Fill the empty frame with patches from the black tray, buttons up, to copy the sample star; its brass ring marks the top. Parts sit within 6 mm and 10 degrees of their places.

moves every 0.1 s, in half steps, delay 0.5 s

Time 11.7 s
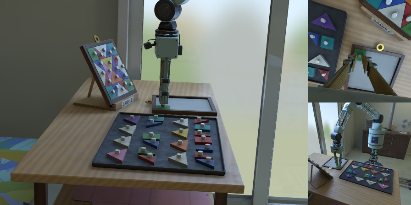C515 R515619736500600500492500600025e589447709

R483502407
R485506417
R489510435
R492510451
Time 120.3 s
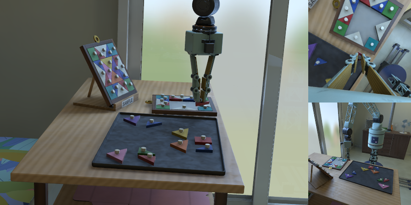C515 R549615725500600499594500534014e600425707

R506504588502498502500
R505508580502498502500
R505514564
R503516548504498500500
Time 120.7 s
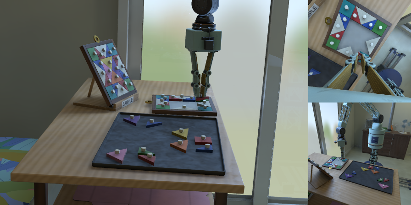C515 R551615746501600499593500536014e604428720

R502514532
R500512518
R501506508
R500502502
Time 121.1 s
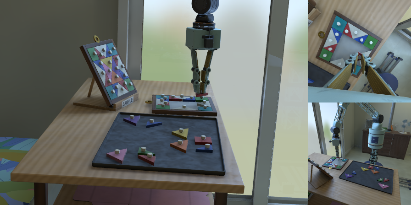C515 R552616763500600498593500538014e607433731

hold
hold
R498510500
R498522500
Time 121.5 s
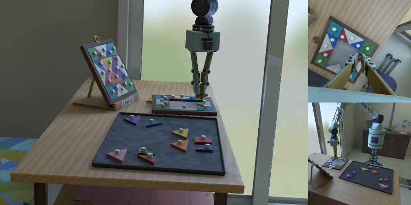C515 R552619768500600500592500538014e607435734

R500528498
R502524500500498502500
R504518502
R506514503
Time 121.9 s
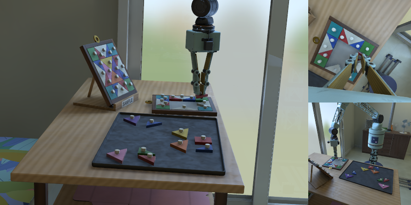C515 R552619768500600500592500538014e606436734

R506506501
R502502500500502500511
hold
hold
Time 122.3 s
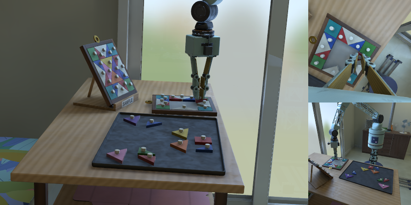C515 R552625768500600500592500539014e605440735

hold
hold
hold
R500482500
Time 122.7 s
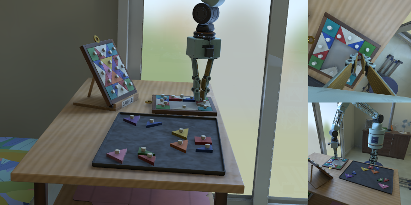C515 R553626768500600500592500539024e605440736

R500462498
R500454486500498500500
R500464466500496500500
R497474442500494498500
R497482422500494498500
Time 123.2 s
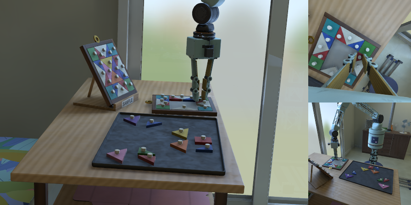C515 R553625768500600500592500539025e605439735

R495492406500492498500
R498498396498490498500
R498500392498490500500
R498500394498490500500
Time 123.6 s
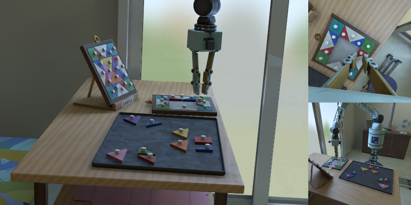C515 R553616761499600500591500541025e607431730

R496500394498492498500
R496500394498492498500
R498500392498490498500
R498500392496490498500
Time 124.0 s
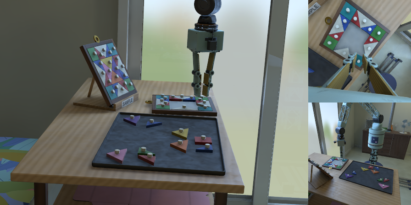C515 R552615739499600501588500547025e603426716

R496502394496490498500
R496500394496490500500
R498498392498492500500
R498500392498492500500
